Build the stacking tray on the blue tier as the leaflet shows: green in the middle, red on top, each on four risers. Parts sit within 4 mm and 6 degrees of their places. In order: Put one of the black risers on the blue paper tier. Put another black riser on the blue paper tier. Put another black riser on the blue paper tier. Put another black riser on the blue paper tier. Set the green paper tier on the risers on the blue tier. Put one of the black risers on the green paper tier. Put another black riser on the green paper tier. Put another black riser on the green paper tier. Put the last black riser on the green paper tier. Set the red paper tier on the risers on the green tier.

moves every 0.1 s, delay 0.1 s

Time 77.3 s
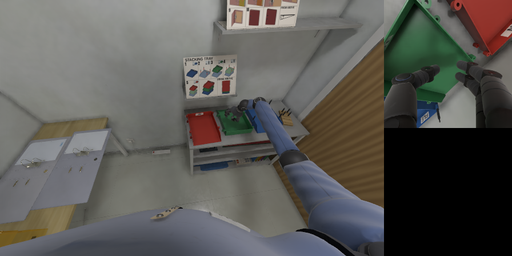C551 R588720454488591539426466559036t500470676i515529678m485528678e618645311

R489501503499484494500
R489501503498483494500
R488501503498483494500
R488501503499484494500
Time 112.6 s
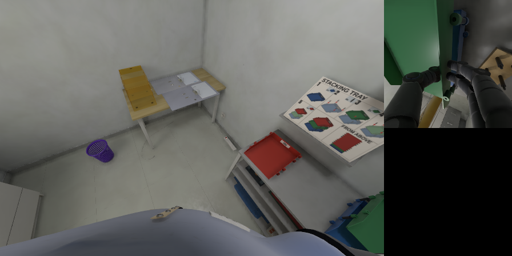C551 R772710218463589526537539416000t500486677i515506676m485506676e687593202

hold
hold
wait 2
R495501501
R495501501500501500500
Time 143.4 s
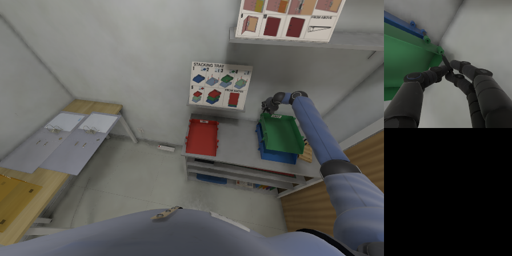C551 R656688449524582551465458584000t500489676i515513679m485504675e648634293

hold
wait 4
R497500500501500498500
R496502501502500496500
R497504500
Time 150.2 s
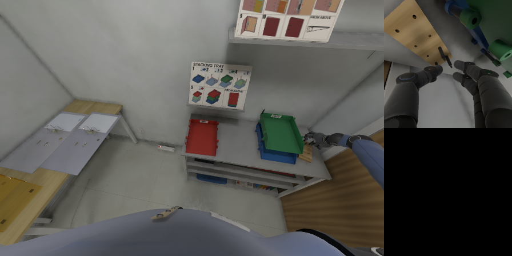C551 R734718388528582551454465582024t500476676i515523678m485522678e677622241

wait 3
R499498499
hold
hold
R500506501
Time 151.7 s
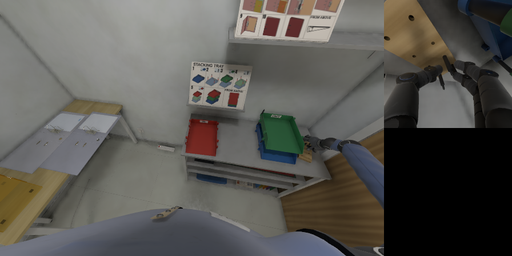C551 R736731389528582550454465582024t500476676i515523678m485522678e673628247

hold
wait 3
Rt500505500i500495500m500496500
hold
Ri500495500m500496500
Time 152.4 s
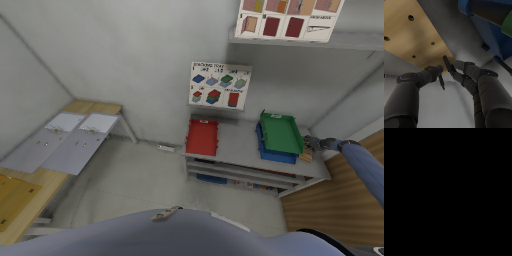C551 R736731389528582550454465582020t500479676i515521678m485521678e672628247

Rt500505500i500495500m500496500
Ri500495500m500496500
Rt500504500i500495500m500496500
Rt500504500i500495500m500496500
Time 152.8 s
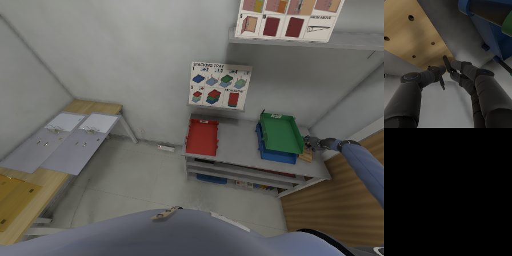C551 R736731389528582550454465582009t500484676i515515678m485516678e672628247

Rt500505500i500495500m500496500
R499495499t500499500i500500499m500496500
R499491499i500500499m500495500
R499487499m500495500
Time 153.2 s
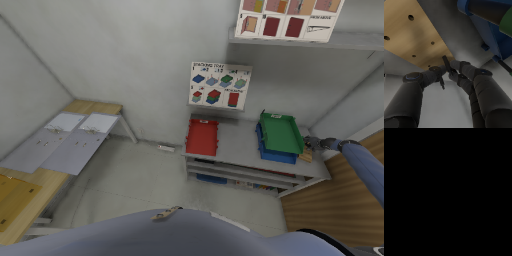C551 R736730389528582550454465582005t500485677i515514679m485512678e673628247

R499483498t500501500m500499500
R499480498t500506498i500496499m500499499
R499478499t500510496i500493497m500496497
R499483499t500512495i500490496m500493497
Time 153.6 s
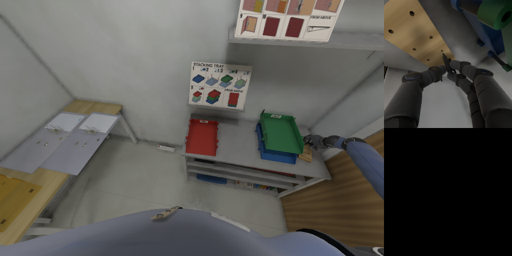C551 R736724389528582550454466582002t500486676i515513678m485509677e675625245

R499491500t500510496
Rt500508497i500489496m500497499
Ri500488496m500498499
Rt500508497
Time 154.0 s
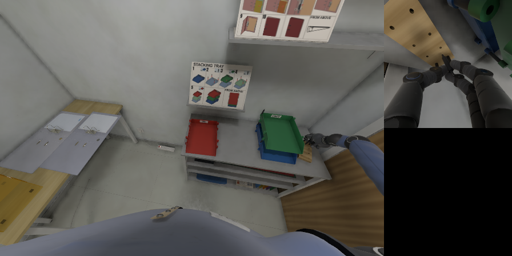C551 R736721389528582550454465582000t500489675i515514678m485503675e676623244

R497493504
R494486514500502500500
R490480525501504500500
R487474535501505501500
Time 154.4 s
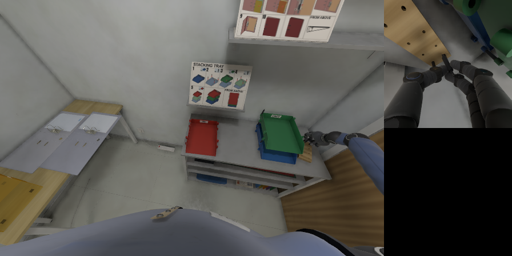C551 R735717394529582550456465582000t500489676i515513678m485503675e675624247

R487470539501505501500
R486468541501505501500
R486469539501506500500
R486469539501506500500
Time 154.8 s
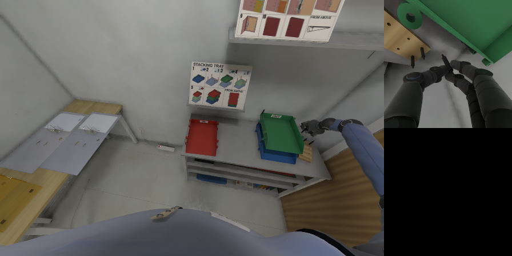C551 R729706411531581549463463585000t500489676i515513678m485503675e671624260

R486468540502506500500
R486469540502506501500
R487473536501505501500
R488477531501504500500i500487495
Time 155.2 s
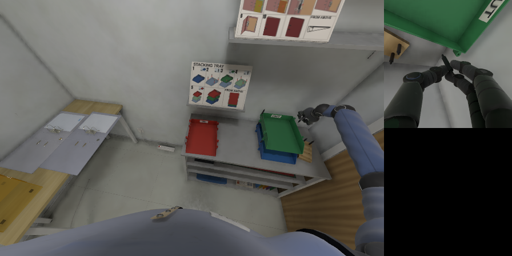C551 R724693429534581548471460587000t500489676i515513678m485503675e666623276

R491485521501503499500
R495496510
R498500502501501500500
R498500499
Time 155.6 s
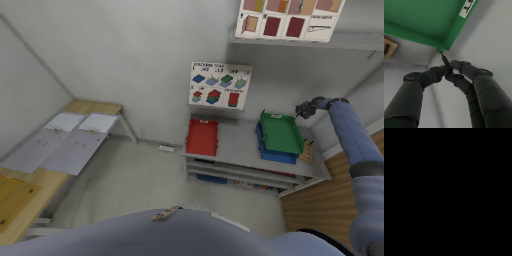C551 R722690437536580547474460588000t500489676i515513678m485503675e662622285

hold
hold
hold
hold
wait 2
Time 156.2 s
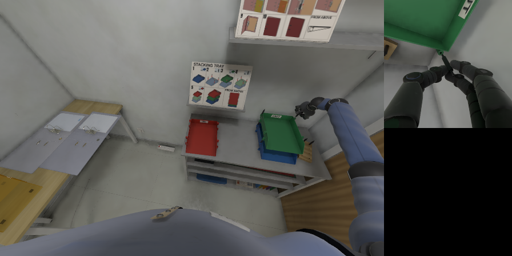C551 R721690437536580548474459588000t500489676i515513678m485503675e662622285

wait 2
R499498498
R498499498
R498500498
R498500498
R499500498
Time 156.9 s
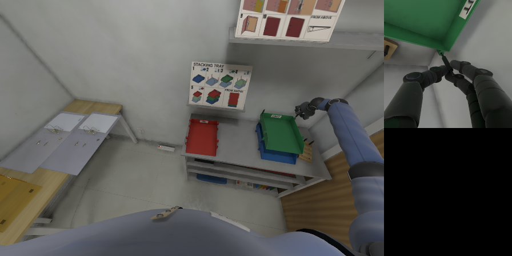C551 R721690437536580548474459588000t500489676i515513678m485503675e662622285

R499500499
R499501499
R498502499
R498502499i500486494
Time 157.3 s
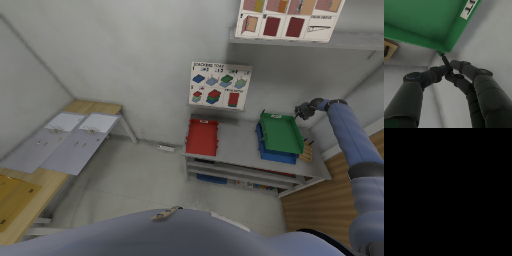C551 R722692436536580548474459588000t500489676i515513678m485503675e662623285

R498502499
hold
hold
hold
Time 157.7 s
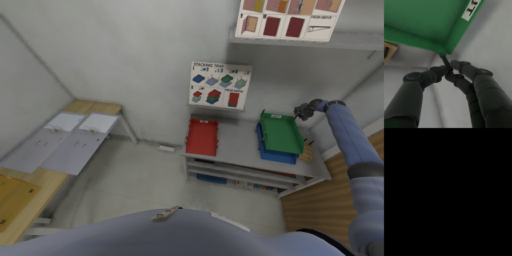C551 R721693436536580548474459588000t500488676i515513678m485503675e661623285

hold
hold
R499500499
R499502499
R499502499
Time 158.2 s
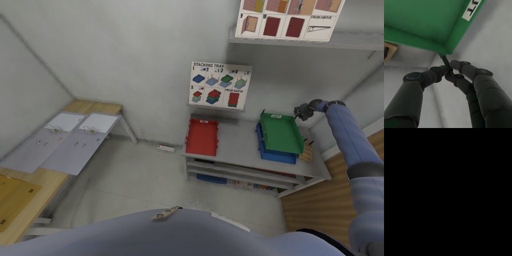C551 R721694437536580548474459588000t500488676i515513678m485503675e661623285

R499501498
R498500498
R498498499
Rt500507498
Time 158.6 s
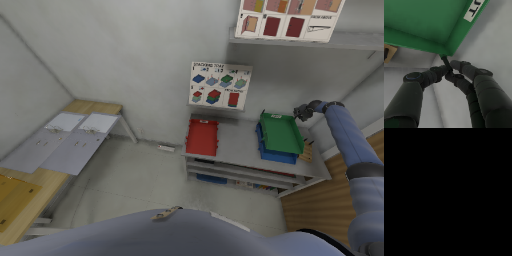C551 R721695436536580548474459588000t500488676i515513678m485503675e661624285

hold
hold
Rt500504498i500493497m500499500
Rt500500499i500500501m500501500
